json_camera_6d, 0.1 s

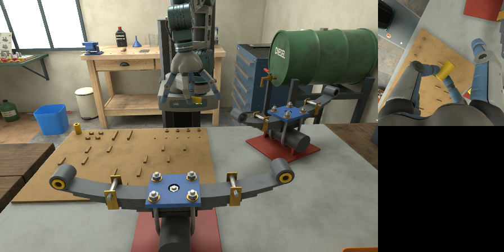R 6 -98 821, 12 91 40, -17 42 -89, 16, tips 0 -17 156, 97 0 155, 0 18 157, -100 0 155. Base. Camera 487, -2 -89 -46
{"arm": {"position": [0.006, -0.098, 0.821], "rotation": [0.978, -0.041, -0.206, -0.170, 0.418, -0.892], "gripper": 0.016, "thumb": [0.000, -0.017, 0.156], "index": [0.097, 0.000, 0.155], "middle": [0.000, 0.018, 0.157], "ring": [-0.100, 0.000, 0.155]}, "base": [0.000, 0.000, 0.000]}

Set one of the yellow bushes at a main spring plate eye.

{"arm": {"position": [0.059, -0.112, 0.826], "rotation": [0.954, -0.017, -0.299, -0.265, 0.419, -0.869], "gripper": 0.001, "thumb": [0.000, 0.012, 0.137], "index": [0.098, 0.000, 0.155], "middle": [0.000, -0.028, 0.117], "ring": [-0.100, 0.000, 0.155]}, "base": [0.000, 0.000, 0.000]}
